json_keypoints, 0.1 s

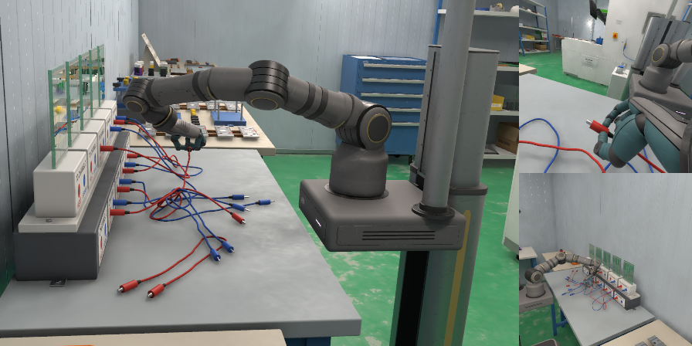R 447 -188 96, -7 -54 -84, -99 13 1, 2, tips 13 29 90, 16 49 92, 5 38 52. Base. Camera 502 1276 439, -16 -95 -26, -99 15 5
{"arm": {"points": [455.5, -123.3, 196.9, 457.4, -189.2, 96.0, 436.0, -186.5, 96.2], "thumb": [13.2, 29.3, 90.0], "index": [15.9, 49.2, 92.0], "middle": [5.4, 37.8, 51.8]}, "base": [0.0, 0.0, 0.000]}

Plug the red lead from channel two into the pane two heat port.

{"arm": {"points": [450.9, -158.2, 197.5, 452.2, -224.2, 96.8, 432.4, -221.7, 96.9], "thumb": [14.5, 35.8, 87.0], "index": [16.8, 42.4, 88.0], "middle": [5.4, 37.8, 52.2]}, "base": [0.0, -0.1, 0.000]}
